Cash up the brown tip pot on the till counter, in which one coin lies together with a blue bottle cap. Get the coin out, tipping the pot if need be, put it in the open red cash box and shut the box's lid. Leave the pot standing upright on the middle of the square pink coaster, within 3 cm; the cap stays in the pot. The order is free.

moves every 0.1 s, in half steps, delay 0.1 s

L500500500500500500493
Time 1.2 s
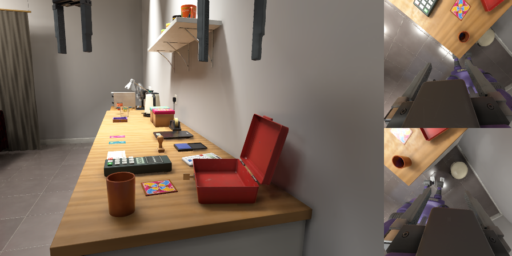C511 R514493356500600500587500452080e468475282 L430485403500600500587500451080e394478333

L507512501500508500500
L516528502500518500484
L525542502500528500500
L531552501499534498492
L534556502497534499500
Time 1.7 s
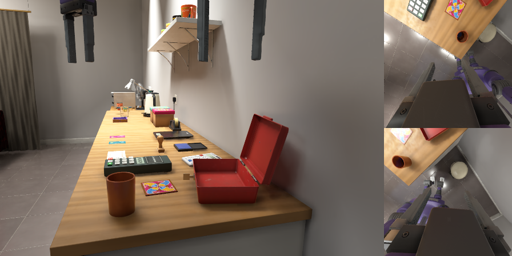C511 R514493356500600500587500452080e468475282 L433492403500600500579500438057e393476329

L532554503497536499491
L532554503500536500500
L532556503500536500491
L532558503499536498500
L532560503499536498492
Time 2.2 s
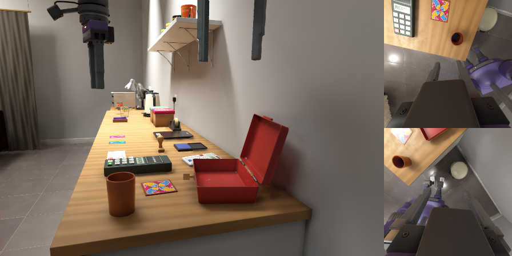C511 R514493356500600500587500452080e468475282 L442508404500600499554499416038e390475324

L532568503499536498500
L532578503497536499494
L529588502498534501500
L525596502500532500496
L521600502499528498500
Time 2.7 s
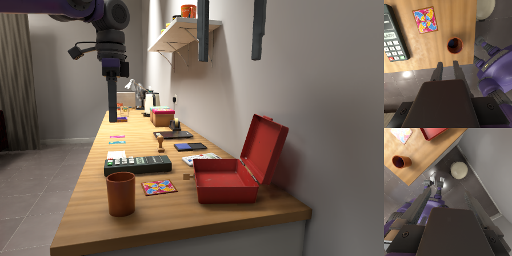C511 R514493356500600500587500452080e468475282 L451529405500600497523497403020e390475323

L516600502499524498497
L514594502500520500500
L514584502500518500500
L509558500500512500500
L504524500500506500500
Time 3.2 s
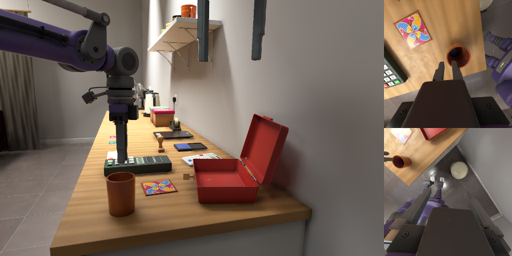C511 R514493356500600500587500452080e468475282 L455554405500600497503497400017e392475325

L500504500
hold
hold
L500516500
L498540501500500500497
L498558501
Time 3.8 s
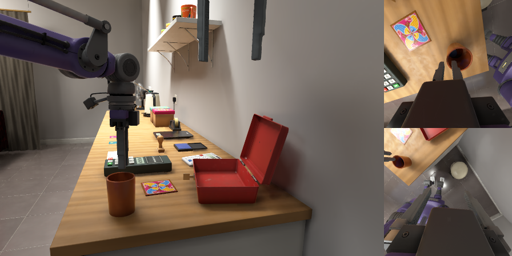C511 R514493356500600500587500452080e468475282 L455557405500600497501497400017e393476326

L499568498
L501568497
L500562500
L500548500
L500532500
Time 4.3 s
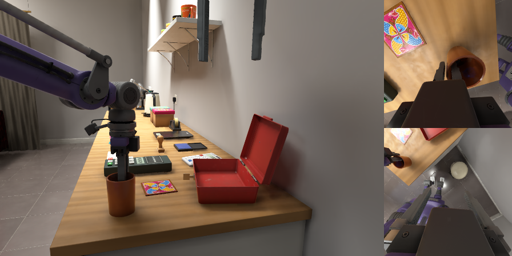C511 R514493356500600500587500452080e468475282 L455574405500600497501497400014e395477330

L499516498
L499514498500500500486
hold
hold
hold
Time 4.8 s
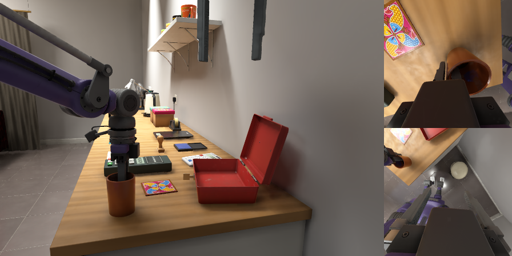C511 R514493356500600500587500452080e468475282 L455577404500600496501496400008e396477331

hold
hold
hold
hold
hold
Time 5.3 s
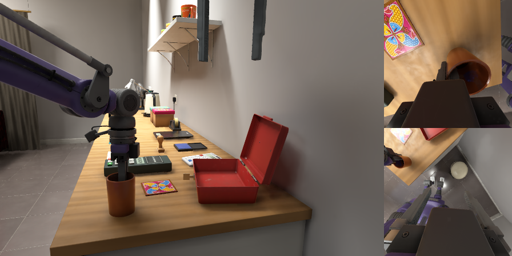C511 R514493356500600500587500452080e468475282 L455577405500600496502496400006e396477331

hold
L503488503
L510460507506502499500
L530440517516504497500
L550434528527508497500
L565438539533510496500
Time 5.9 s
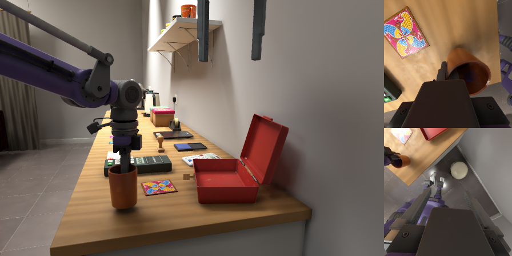C511 R514493356500600500587500452080e468475282 L458570407501600502500502400005e395477329

L572446544534512493500
L578454548534512493500
L586460551536512493500
L594468554534510493500
L597474555532510494500
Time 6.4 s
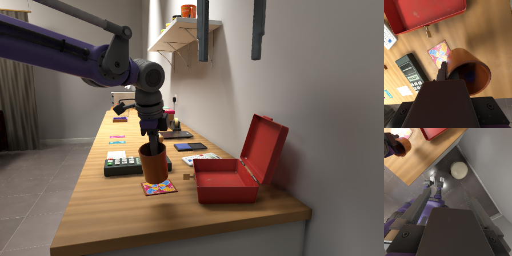C511 R514493356500600500587500452080e468475282 L478556419507594533491534406005e398477329

L597476555532510494500
L597474555532510494500
L596474553533512496500
L596476553533512496500
L595476552534510493500
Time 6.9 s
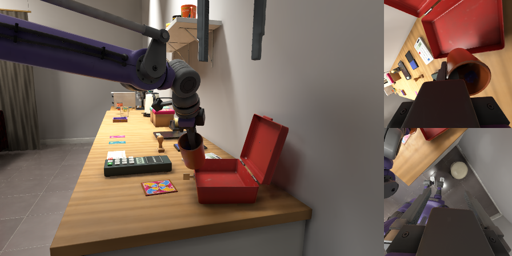C511 R514493356500600500587500452080e468475282 L504549434515579559484561422005e411483337

L590474550534508493500
L573476542536508493500
L553478531535506491500
L527480516537504490500
L511482506537502490500
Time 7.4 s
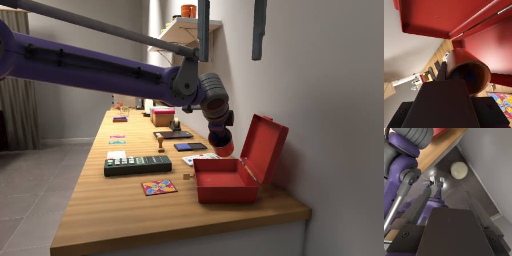C511 R514493356500600500587500452080e468475282 L526543446525556579484583447005e423491341

L502484499535500489500
L498486496535500489500
L498486496533500490500
L499488498527500492500
L499492498515500495500
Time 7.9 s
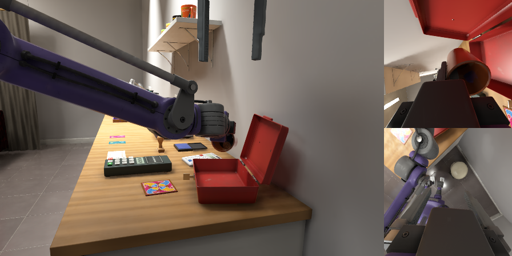C511 R514493356500600500587500452080e468475282 L527539446530524592493597477005e423490340

hold
hold
hold
L499494498509500496500
L498490495521500493500
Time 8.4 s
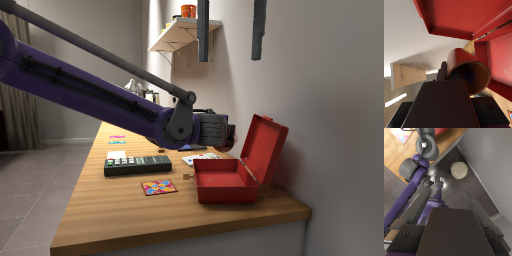C511 R514493356500600500587500452080e468475282 L527538446530516594495599484005e424491340

L497488493529500491500
L497486493531498491500
L496484491533498490500
L497484488533500490500
L497484488533500490500
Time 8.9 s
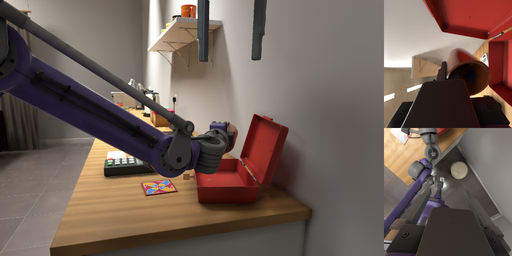C511 R514493356500600500587500452080e468475282 L526534444530488595504599512005e428494341

L495484489531500491500
L495486489529500491500
L497486488529500491500
L497484488529500491500
L496484486526500490500
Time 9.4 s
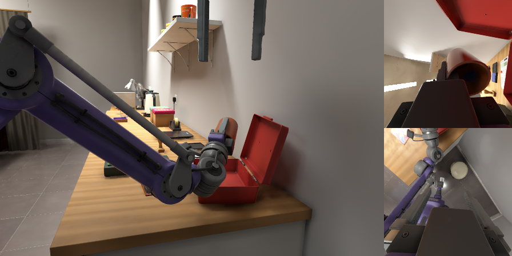C511 R514493356500600500587500452080e468475282 L525530440528459587512591539005e433500345

L495486489523500492500
L496490491519500494500
L498494495514500496500
hold
L500498500
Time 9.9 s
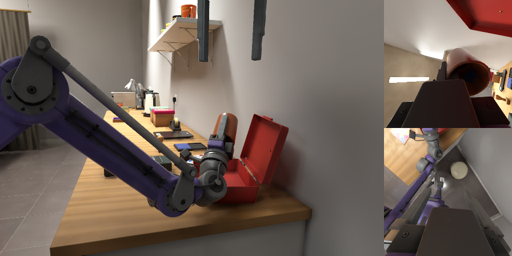C511 R514493356500600500587500452080e468475282 L524528438525444579517583554005e437506348

hold
L501500502498500501500
L501506508488500503500
L503510512476500506500
L504514514469500509500
L505518515465500511500
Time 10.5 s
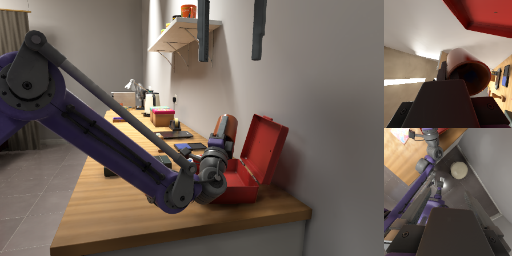C511 R514493356500600500587500452080e468475282 L525529439526452583515587546005e435503347

L507518515464500512500
L506516513462500513500
L503516512464500512500
L503516512464500512500
L503516512464500512500
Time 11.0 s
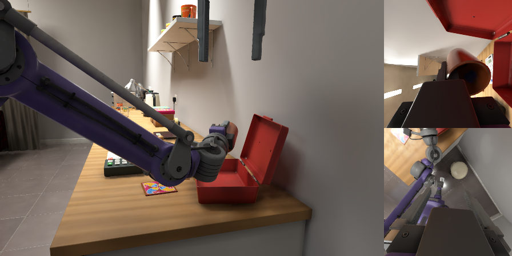C511 R514493356500600500587500452080e468475282 L526534443530485594504599514005e429495342

L504516509464500512500
L501514508464500512500
L501514506464500512500
L502514504463500510500
L502516504463500510500
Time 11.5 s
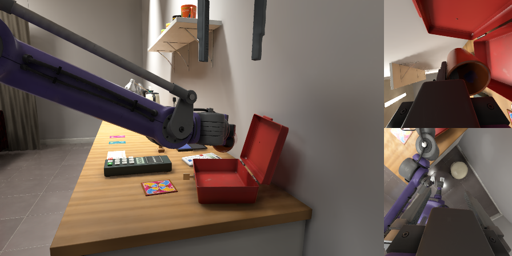C511 R514493356500600500587500452080e468475282 L527539446529522593493598479005e424491340

L501516502464502512500
L498514501464502512500
L487516499464502514500
L475518498465504515500
L461520496467508515500
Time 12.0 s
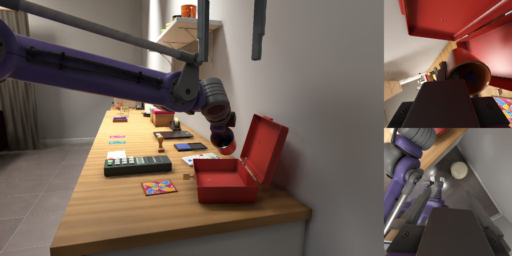C511 R514493356500600500587500452080e468475282 L526543446526555579482583448005e423491342

L449522494468512516500
L439522492469514518500
L437522491469514518500
L436522489469514518500
L436522489469516518500
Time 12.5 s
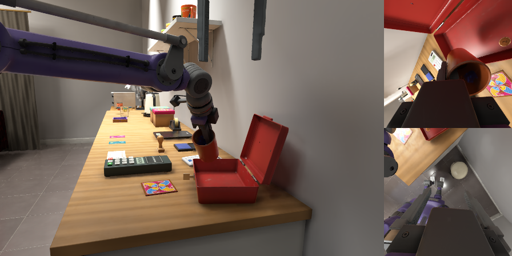C511 R514493356500600500587500452080e468475282 L512549445522580556464560429005e418489344

L434522490469516518500
L432522489469514518500
L434526490469514518500
L437532491469514518500
L440540489469514518500
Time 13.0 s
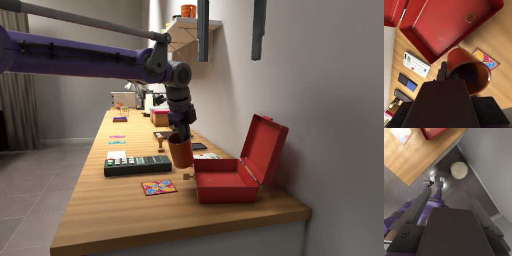C511 R514493356500600500587500452080e468475282 L494556442513595528446531422005e415490348

L443550490471514518500
L448560491471514518500
L455566492474512516500
L472556495484508509500
L490540498494504505500
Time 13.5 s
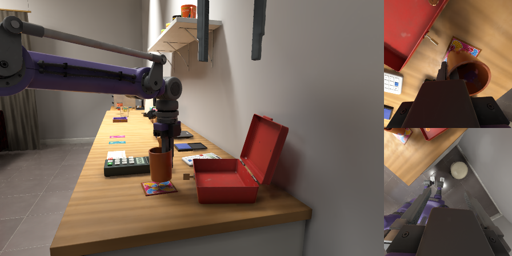C511 R514493356500600500587500452080e468475282 L480570439500600501433500426005e417497357

L499520498
hold
hold
hold
R508510518500494491494 L500502500500498500510
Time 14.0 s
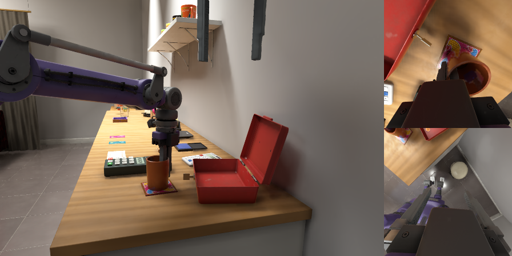C511 R514493356500600500587500452080e468475282 L478576439497600498432497427005e418498358

R517520538502490479486 L500502500500498500507
R523524551501486473500
R525526557500484470481 L501496502
R524528559501482469500 L501468502
R524528559501482469492 L501436502
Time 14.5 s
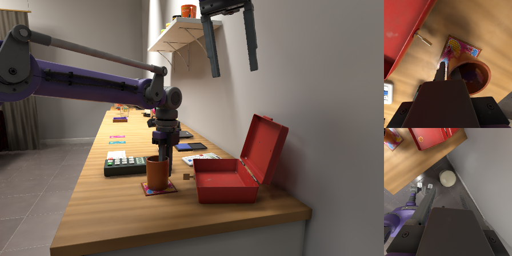C511 R519498368521598502590481462058e468475283 L479575439497600498433497426012e418498358

R523526557501484469500 L500412500
R524526559503484468493 L497402503500500500508
R525526561503482468500 L480408513
R525526561501482469493 L457422526500500500519
R525524561501484469500 L434440538
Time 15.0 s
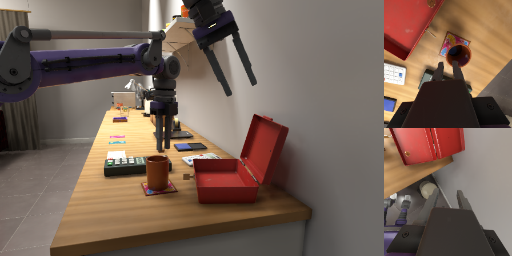C511 R526506384548587509586455476037e467475283 L476551441497600497433496426027e417499359

R525524561501484469496 L423454543500500500508
R525526561501482469500 L425464542
R528526562501482469497 L435472536
R529524564501484469500 L463484521
R529524564501484469500 L488496508
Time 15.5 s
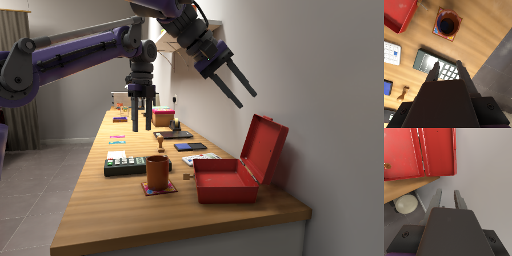C511 R533513401569569519572431488029e467476288 L457540451498600497433496426039e412501365

R530526563501482469500
R531526565501482469500
R530526568501484469500
R530526568501484469500 L500500500
R532526567501482469500
